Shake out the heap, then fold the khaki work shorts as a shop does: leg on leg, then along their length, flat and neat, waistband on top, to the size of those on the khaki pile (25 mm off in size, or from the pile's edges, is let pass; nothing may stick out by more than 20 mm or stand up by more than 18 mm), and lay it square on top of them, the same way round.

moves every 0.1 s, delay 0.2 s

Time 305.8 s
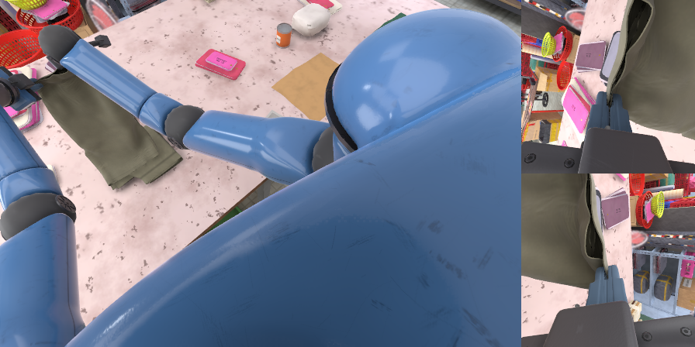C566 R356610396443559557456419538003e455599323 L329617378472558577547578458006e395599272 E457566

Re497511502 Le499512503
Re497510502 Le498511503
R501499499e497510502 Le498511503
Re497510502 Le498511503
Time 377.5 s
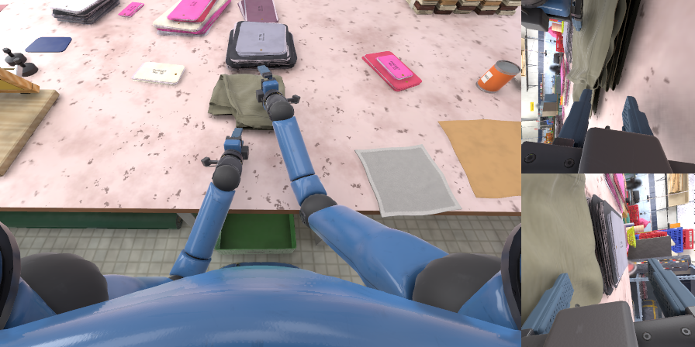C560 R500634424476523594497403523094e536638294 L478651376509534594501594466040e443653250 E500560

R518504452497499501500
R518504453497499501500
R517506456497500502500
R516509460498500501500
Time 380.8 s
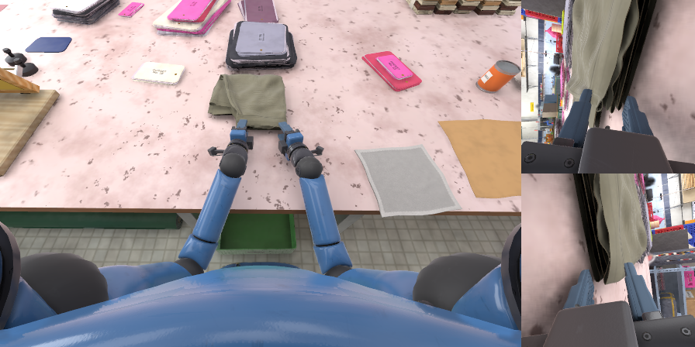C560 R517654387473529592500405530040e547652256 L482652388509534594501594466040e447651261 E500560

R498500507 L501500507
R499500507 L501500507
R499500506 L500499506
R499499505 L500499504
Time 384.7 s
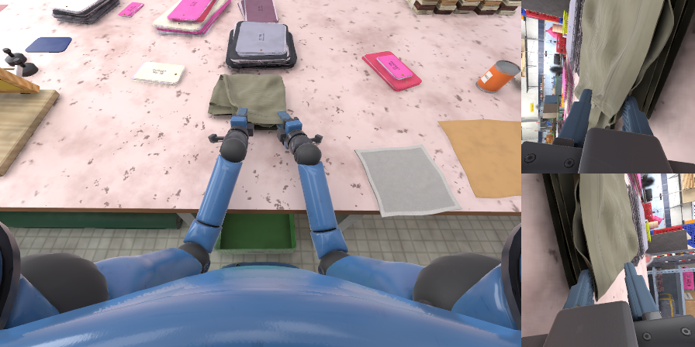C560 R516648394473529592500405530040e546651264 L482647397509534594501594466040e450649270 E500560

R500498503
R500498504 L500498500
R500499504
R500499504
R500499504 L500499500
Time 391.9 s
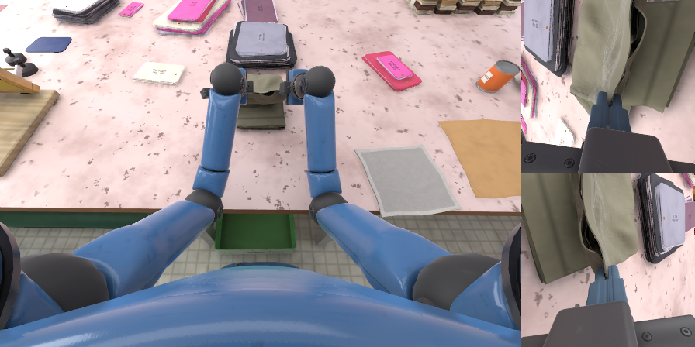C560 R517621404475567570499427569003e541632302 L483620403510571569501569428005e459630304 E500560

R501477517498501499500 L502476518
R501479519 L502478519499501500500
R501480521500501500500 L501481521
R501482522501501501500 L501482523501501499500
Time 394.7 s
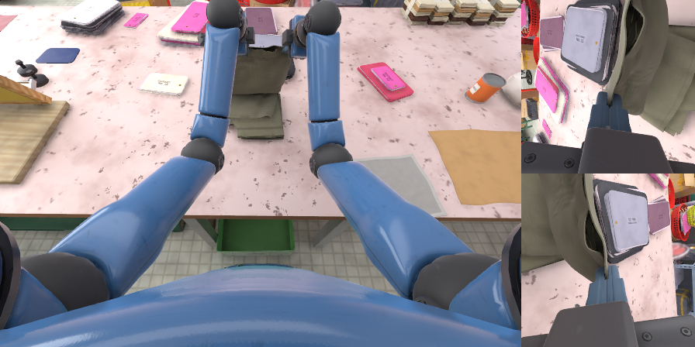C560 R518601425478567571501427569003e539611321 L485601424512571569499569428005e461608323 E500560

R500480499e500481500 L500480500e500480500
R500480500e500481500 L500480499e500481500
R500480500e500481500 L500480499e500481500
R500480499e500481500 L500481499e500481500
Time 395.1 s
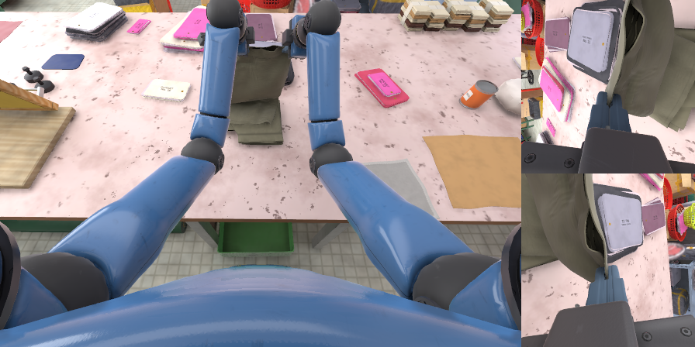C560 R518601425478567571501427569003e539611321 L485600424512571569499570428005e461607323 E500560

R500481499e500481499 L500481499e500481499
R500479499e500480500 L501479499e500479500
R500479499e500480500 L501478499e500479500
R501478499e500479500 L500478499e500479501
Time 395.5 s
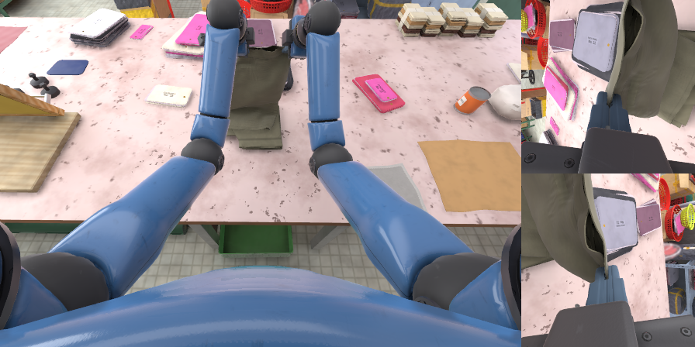C560 R518601424478567571501427569003e539611321 L485600424512571569499569428005e462608323 E500560

R501479499e500480500 L500479500e500479500
R500478500e500479500 L500478500e500479501
R500479500e500480500 L500478499e500480500
R500479499e500480500 L500479499e500480500
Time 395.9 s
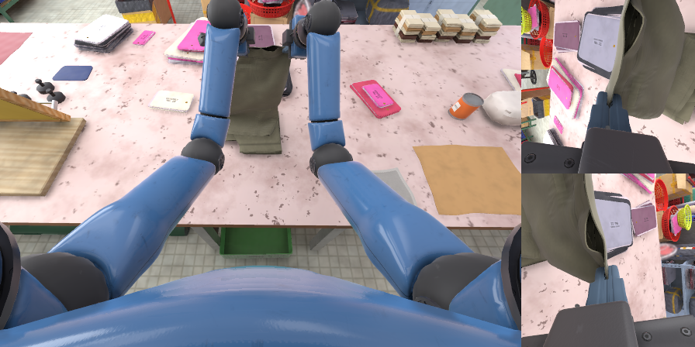C560 R518601425478567571501427569003e539611321 L485600424512571569499569428005e462607323 E500560

R500479499e500480500 L500479499e500480500
R500479499e500480500 L500480499e500480500
R500479499e500480500 L500479499e500480500
R500480499e500481499 L500480499e500481500
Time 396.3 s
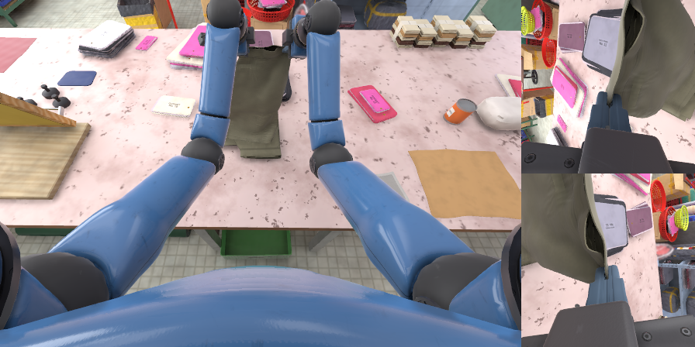C560 R518601425478567571501427569003e539611321 L485600424512571569499569428005e462607323 E500560

R500480499e500481500 L500479499e500480500
R500480499e500480500 L500479499e500480500
R500478499e500479500 L500477499e500479500
R500478499e500479500 L500477499e500479500
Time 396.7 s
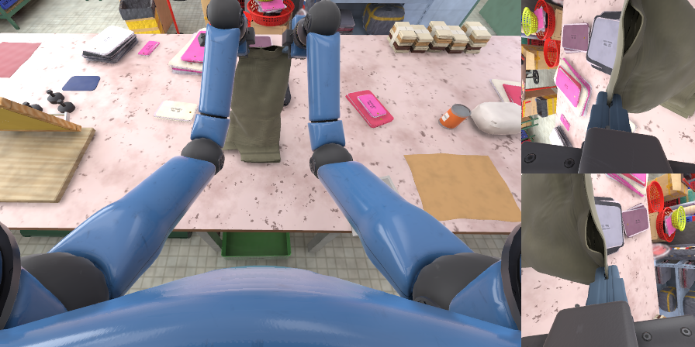C560 R518601424478567571501427569003e539611321 L485600424512571569499569428005e462608323 E500560

R500478499e500479500 L500478499e500479500
R500478500e500479500 L500479499e500479500
R500479500e500480500 L500479499e500480500
R500480499e500481500 L500479500e500480500
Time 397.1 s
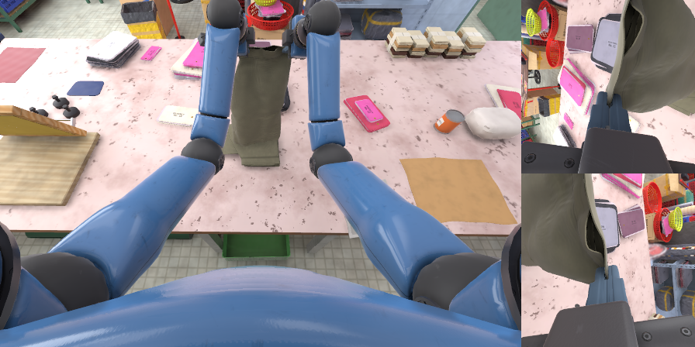C560 R518601425478567571501427569003e539611321 L485601424512571569499569428005e462608323 E500560

R500480499e500481499 L500480500e500480500
R500482499e500482499 L500482499e499482499
R500486499e500484498 L500485498e499484498
R500489499e500488498 L500488499e499488499
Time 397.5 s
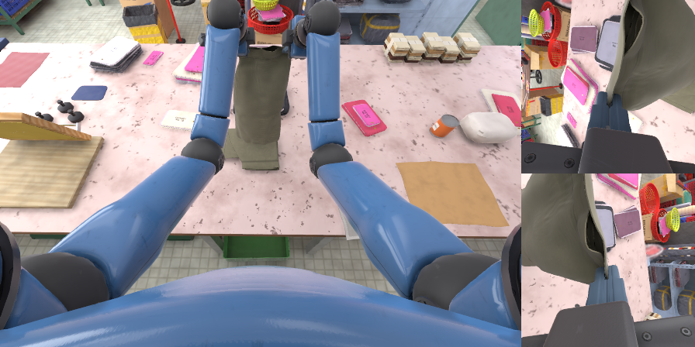C560 R518601425478567571501427569003e539612321 L485601424512571569499569428005e461608322 E500560

R500493499e500493499 L500492499e500493500
R500497499 L500496499
hold
L500498500
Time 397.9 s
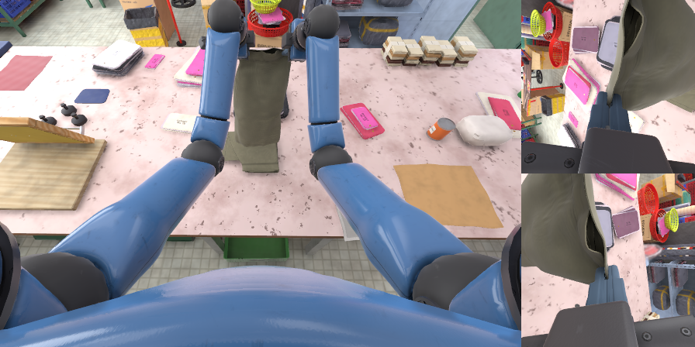C560 R518603424478567571501427569003e539613320 L485602424512571569499569428005e461609322 E500560

hold
R500498499
hold
hold
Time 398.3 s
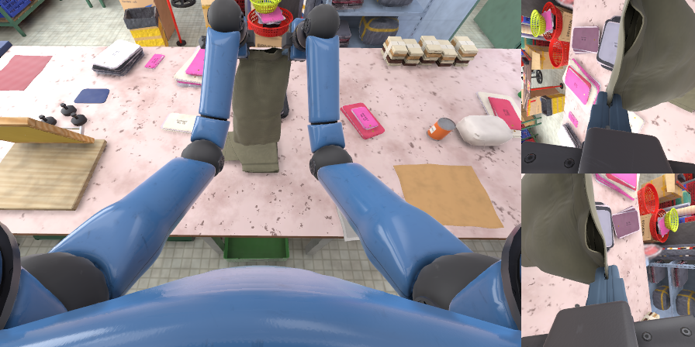C560 R518602424478567571501427569003e539612320 L485602424512571569499569428005e461608322 E500560

hold
hold
hold
hold
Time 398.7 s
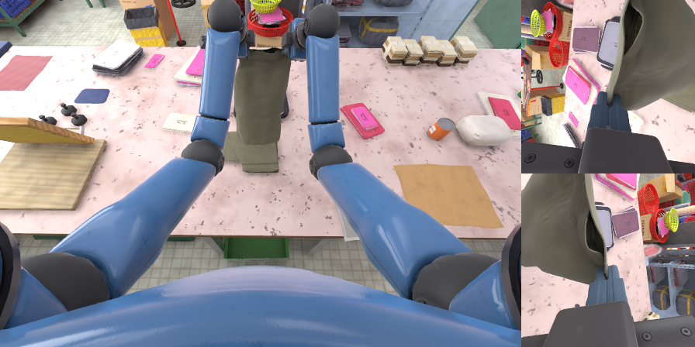C560 R518602424478567571501427569003e539612320 L485602424512571569499569428005e461608322 E500560

hold
hold
hold
hold
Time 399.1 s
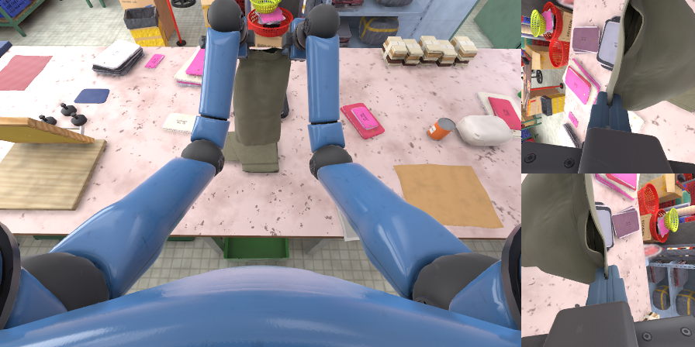C560 R518602424478567571501427569003e539612320 L485602424512571569499569428005e461608322 E500560

hold
hold
hold
hold
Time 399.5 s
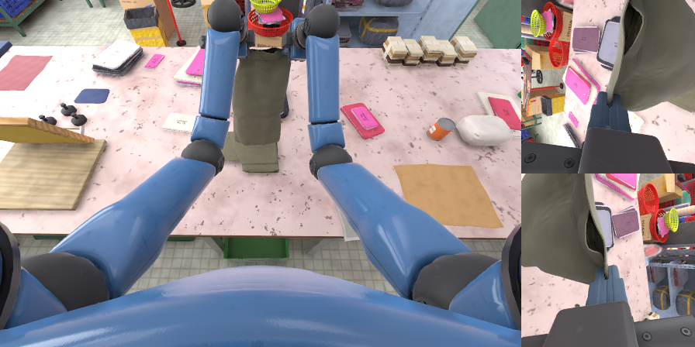C560 R518602424478567571501427569003e539612320 L485602424512571569499569428005e461608322 E500560

hold
hold
hold
hold
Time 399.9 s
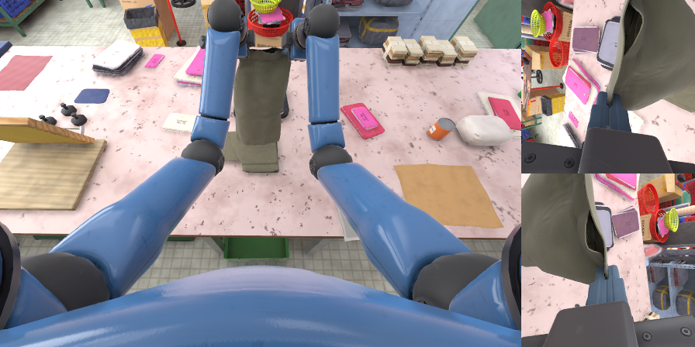C560 R518602424478567571501427569003e539612320 L485602424512571569499569428005e461608322 E500560

hold
hold
hold
hold
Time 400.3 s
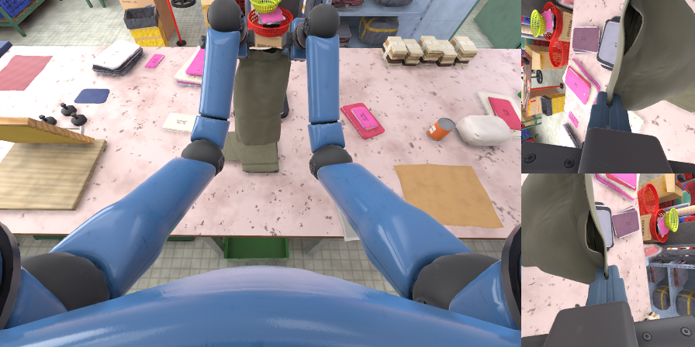C560 R518602424478567571501427569003e539612320 L485602424512571569499569428005e461608322 E500560

hold
hold
hold
hold
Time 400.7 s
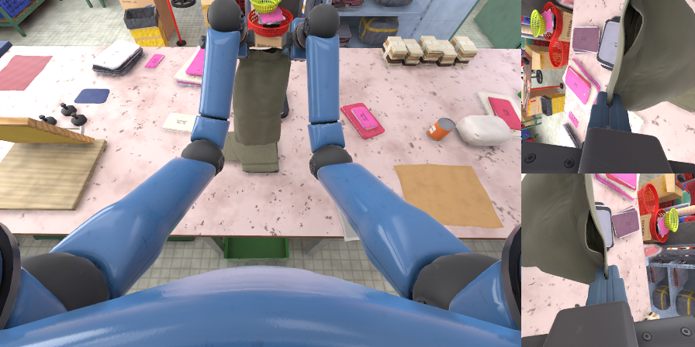C560 R518602424478567571501427569003e539612320 L485602424512571569499569428005e461608322 E500560

hold
R499500498499500500500 L499499498499500499500
R498500497497500499500 L497500497497500499500
R496500496495501499500 L495502496495501499500
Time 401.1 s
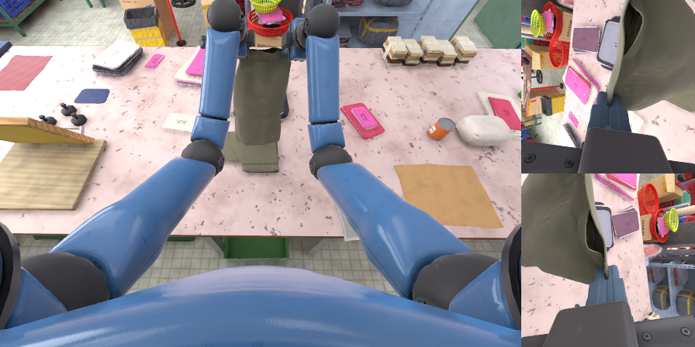C560 R518602424478567571501428569003e539612320 L485602424513572568500569428005e461608322 E500560

R494501494494501498500 L493503495494501498500
R491502493492500498500 L491504494493500497500
R489503492491501498500 L488505492491500497500
R488503491491501497500 L487506491491501497500
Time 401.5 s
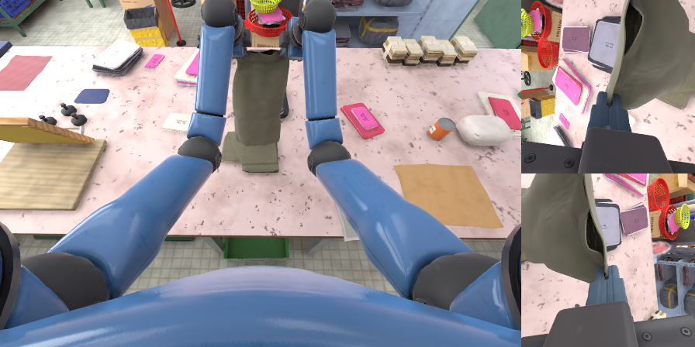C560 R516603422480574564500435576003e537609322 L482604422515577561501562422005e459606324 E500560

R487503491491501497500 L487506491491501497500
R486503490491501497500 L486506491491501497500
R484503490491500497500 L484507490491501497500
R482504489491500497500 L483508489490501497500
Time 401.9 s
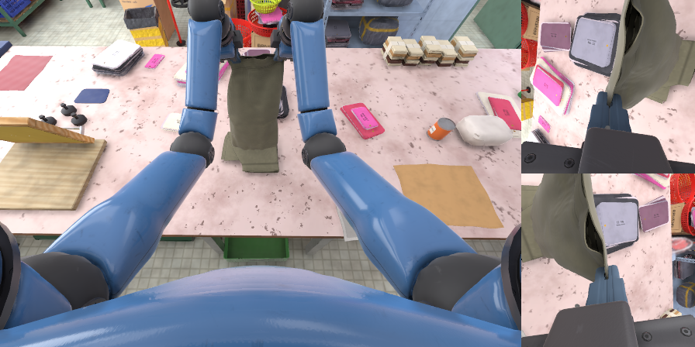C560 R510605419484583553499446584003e533604324 L476607419519584550502551414005e454605326 E500560

R481504488491501496500 L481508488490501497500
R479504488491501496500 L479508488491501496500
R478504488491501497500 L478508487492500496500
R478504488492501497500 L479508488492500497500
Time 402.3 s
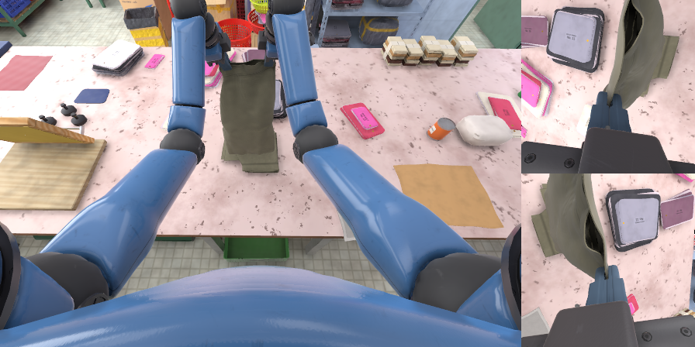C560 R501608414489590541497458591003e526598325 L468611414524590537503538407005e448604327 E500560

R481504489493501497500 L481507489493501497500
R486502492495500498500 L486505491494501498500
R490502494496500499500 L491504493496500499500
R496500496 L496501497
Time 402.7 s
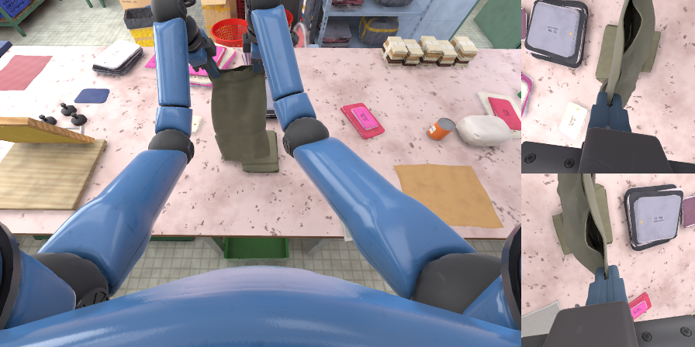C560 R494609410493594532497467594003e522594326 L460614410528592528504528404005e443605327 E500560

hold
hold
hold
L500499499
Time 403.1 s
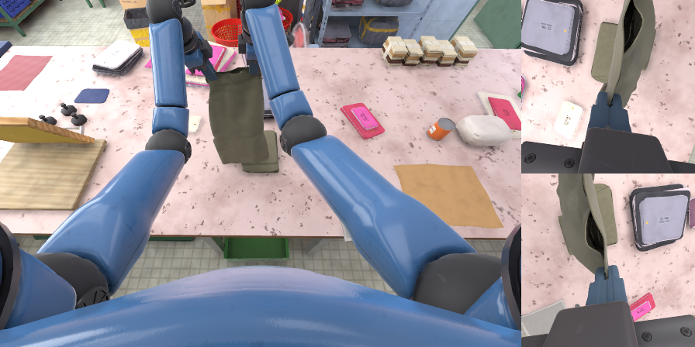C560 R492610409493595530497470595003e520592326 L458615409529592526504526404005e441605327 E500560

hold
L499499499
R500499499
hold
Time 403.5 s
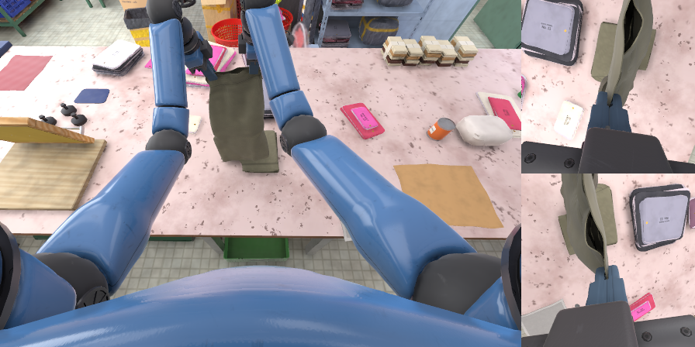C560 R492610409493595530497470595003e520593326 L458615409529592526504526404005e442605327 E500560

L500498498
hold
L500499499
hold
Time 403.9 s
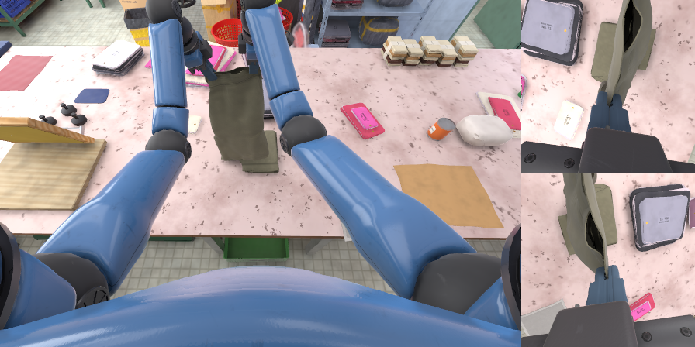C560 R492610409493595530497470595003e520593326 L458615409529592526504526404005e441605327 E500560

hold
R500499499
hold
hold
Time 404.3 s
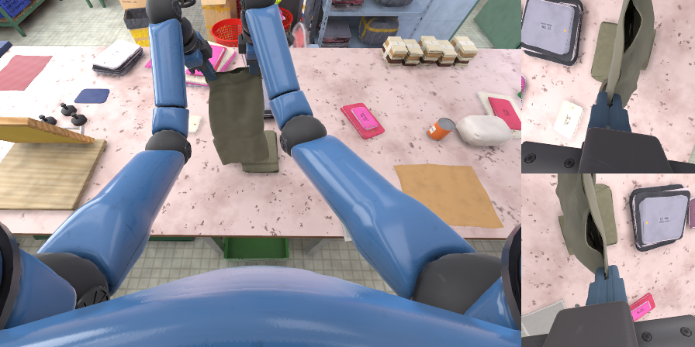C560 R492610409493595530497470595003e520593326 L458615409529592526504526404005e441605327 E500560

hold
hold
hold
hold
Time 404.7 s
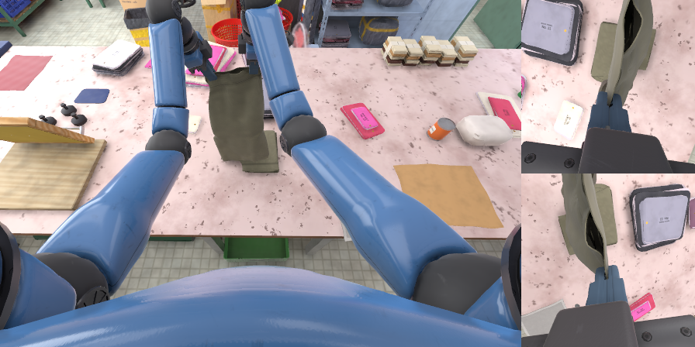C560 R492610409493595530497470595003e520593326 L458615409529592526504526404005e441605327 E500560

hold
hold
hold
hold
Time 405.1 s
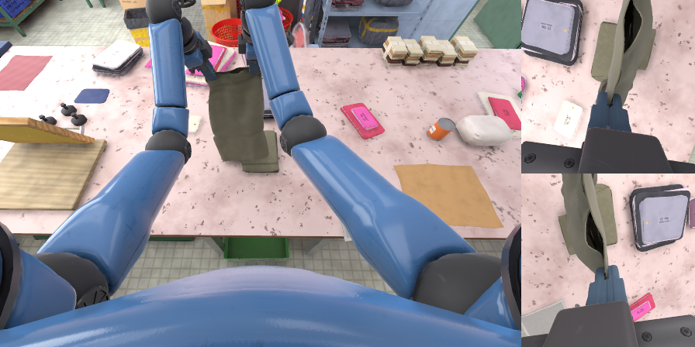C560 R492610409493595530497470595003e520593326 L458615409529592526504526404005e441605327 E500560

hold
hold
hold
hold
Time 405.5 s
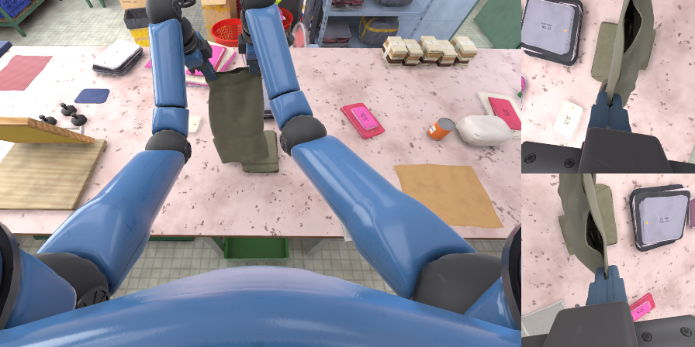C560 R492610409493595530497470595003e520593326 L458615409529592526504526404005e441605327 E500560

hold
hold
hold
hold
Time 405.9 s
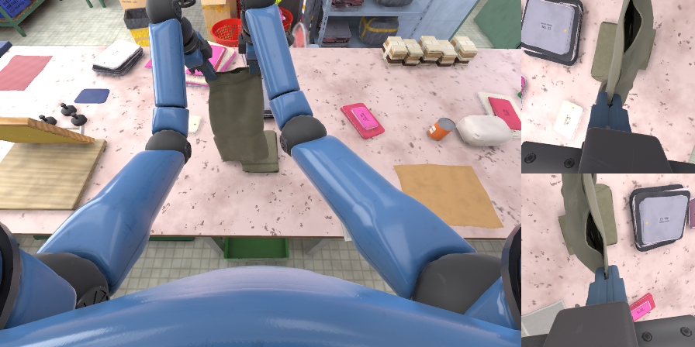C560 R492610409493595530497470595003e520593326 L458615409529592526504526404005e441605327 E500560

hold
hold
hold
hold
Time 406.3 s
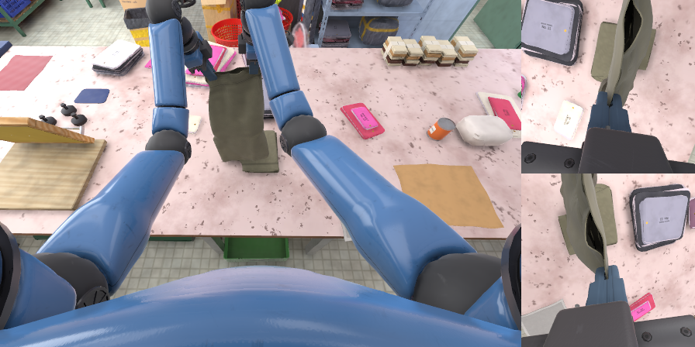C560 R492610409493595530497470595003e520593326 L458615409529592526504526404005e441605327 E500560

hold
hold
hold
hold
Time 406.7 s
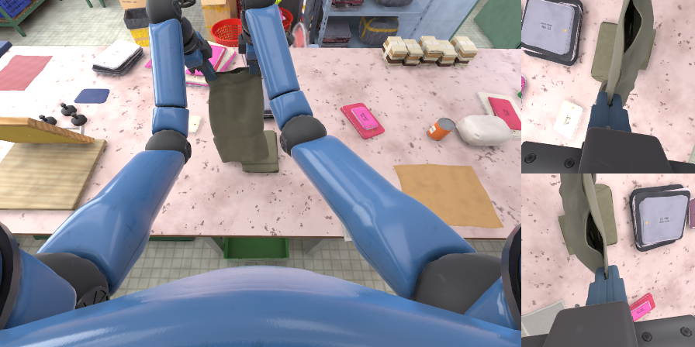C560 R492610409493595530497470595003e520593326 L458615409529592526504526404005e441605327 E500560

hold
hold
hold
hold
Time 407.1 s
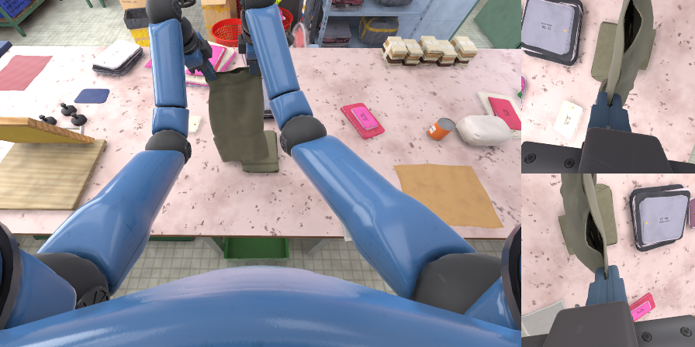C560 R492610409493595530497470595003e520593326 L458615409529592526504526404005e441605327 E500560

hold
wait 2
R500499500 L500499501
R500499502 L500499502
R500499504 L499499504
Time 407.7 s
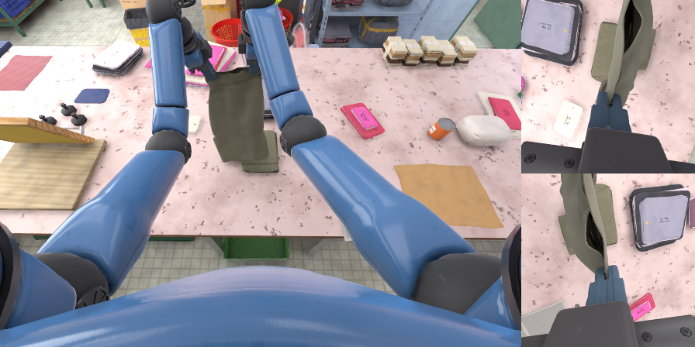C560 R492610409493595530497470595003e520593326 L458615409529592526504526404005e441605327 E500560

R500499506 L499499506
R499499507 L499498507
R499499508501500500500 L499498508
R500499507 L499499507
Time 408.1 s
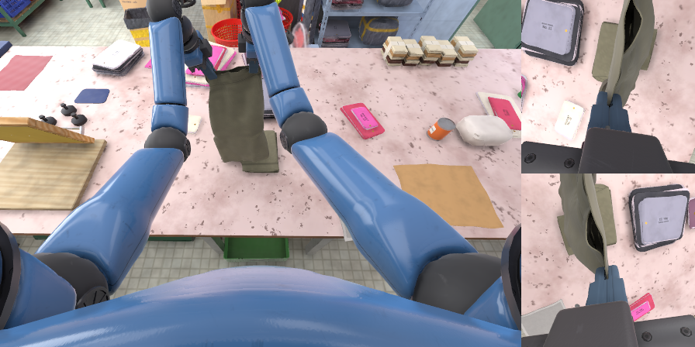C560 R491610412493595530497470595003e520589327 L458615412529592526504526403005e441602328 E500560

R500499507 L499499507501500500500
R500498507 L500498507
R500499506 L500499506
R499499505501500500500 L500499505
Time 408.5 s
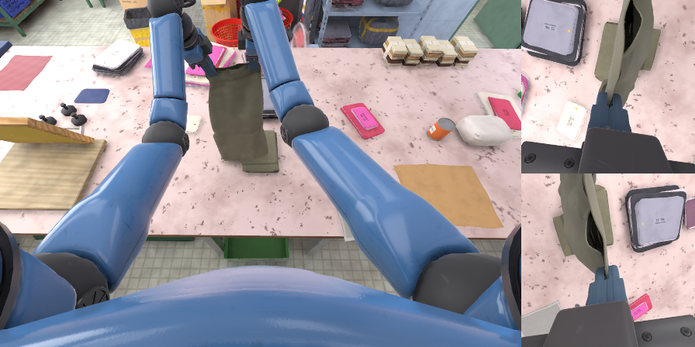C560 R491610415493595531497469595003e520585328 L458615415529592527504527404005e441599330 E500560

R499499505 L499499505
R500499505 L499498505
R500499505 L500499504501500500500
R500500504501499500500 L500500504
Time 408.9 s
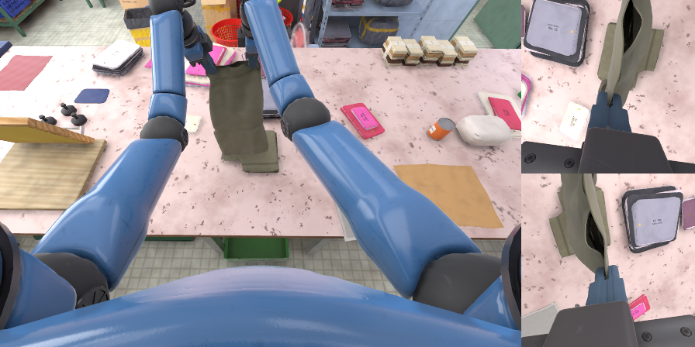C560 R491610418493595532497468595003e520582329 L457615418529592527504527404005e441596331 E500560

R500502503 L500502503501500500500
R500504503502500500500 L500503503502499499500
R500505503 L500505503
R500506502501500500500 L500506502501500500500
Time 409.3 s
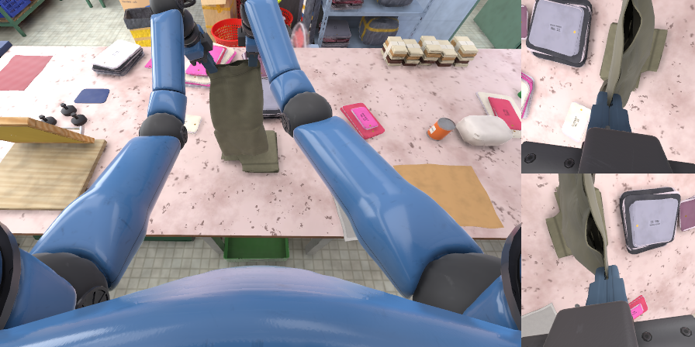C560 R491610420493594532496467594003e520581329 L457616420529592528504528404005e441596331 E500560

R500505502501500500500 L500505502
R500504501 L500504501501500500500
R501502500501500500500 L500502500
R501501499 L500501499
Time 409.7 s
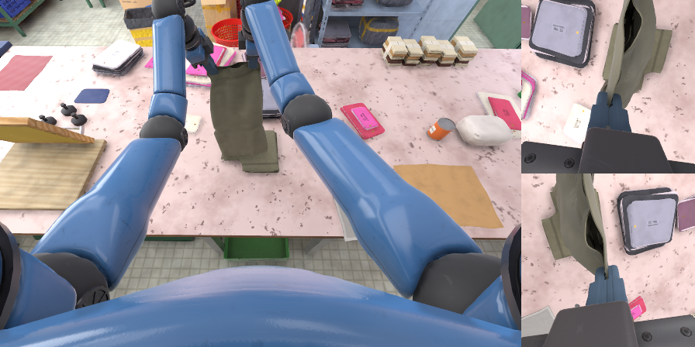C560 R491614422493594534496465594003e520582329 L457619422529591530504530405005e441597330 E500560

hold
hold
hold
hold
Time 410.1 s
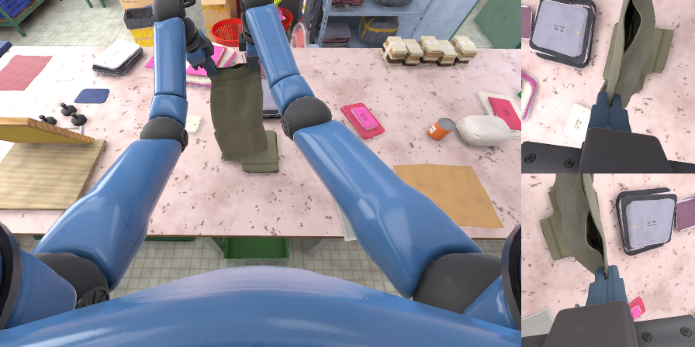C560 R491614422493593535496465593003e520583329 L457620422529591530504530405005e441598330 E500560

hold
L501498499
hold
hold
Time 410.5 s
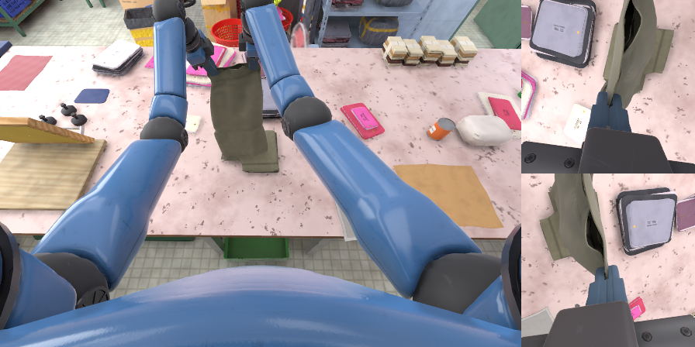C560 R491614422493593535496465593003e520583329 L457620422529591530504530405005e441598330 E500560

hold
hold
hold
hold
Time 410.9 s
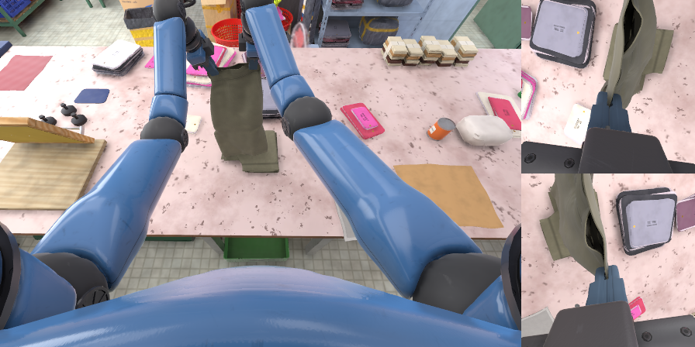C560 R491614422493593535496465593003e520583329 L458619422529591530504530405005e441598330 E500560

hold
hold
hold
hold
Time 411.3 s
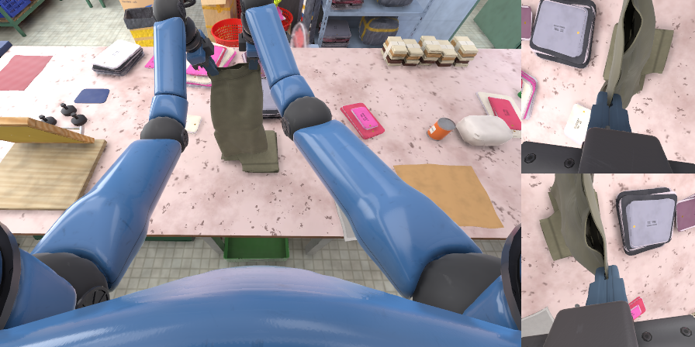C560 R491614422493593535496465593003e520583329 L458619422529591530504530405005e441598330 E500560

hold
hold
hold
hold
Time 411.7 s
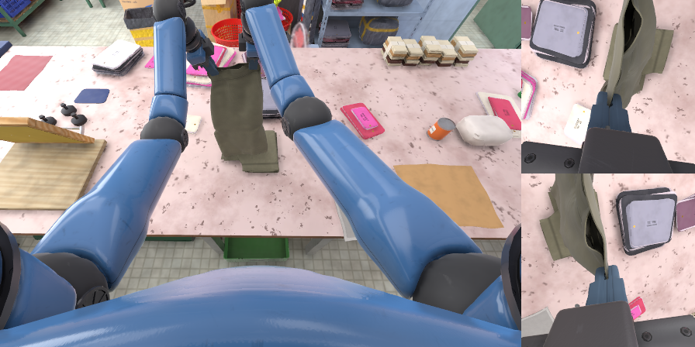C560 R491614422493593535496465593003e520583329 L458619422529591530504530405005e441598330 E500560

hold
hold
hold
R501500500 L501500500501500500500
R501501500501500500500 L502501500
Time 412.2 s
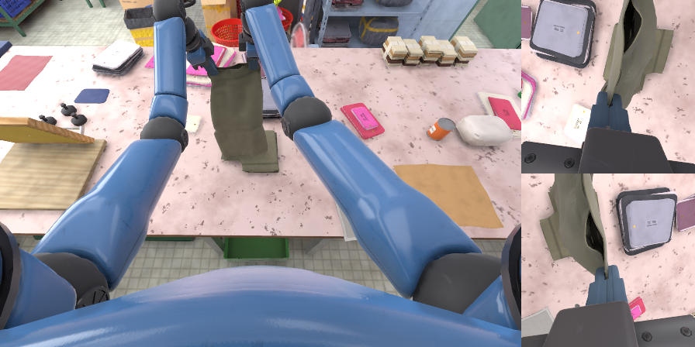C560 R491614422493593535496465593003e520583329 L458619422529591530504530405005e441598330 E500560

R503503501 L503502501501500501500
R504505501502499501500 L503503502502499501500
R505506502502499501500 L504504502502499501500
R505506503502500501500 L505504502502500501500
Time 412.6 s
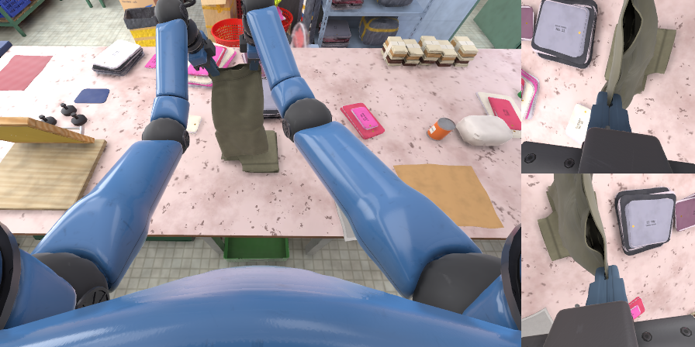C560 R492616422492593537496463593003e521586328 L459621423528590532505533406005e442599330 E500560

R505506503503500501500 L506504503503500501500
R505506503503499501500 L505505503503499501500
R505505504503499501500 L505504503503499501500
R505505504504500501500 L505504504503500501500
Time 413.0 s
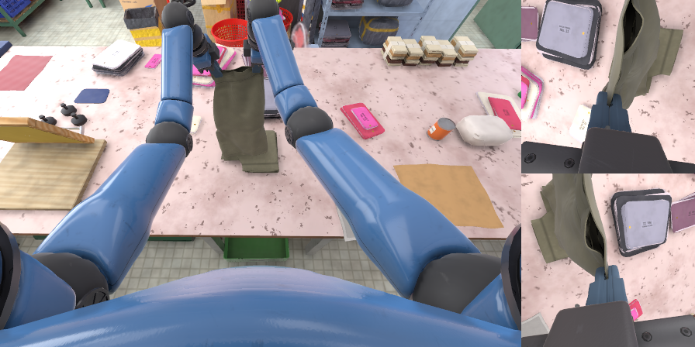C560 R494619424491591540496460591003e522589328 L461623424526590535504536407005e443600329 E500560

R505505504504500501500 L505504505504500501500
R506505505503499501500 L505504505504499501500
R506504506504499501500 L505504505504499500500
R505504506504500501500 L506504505503500500500
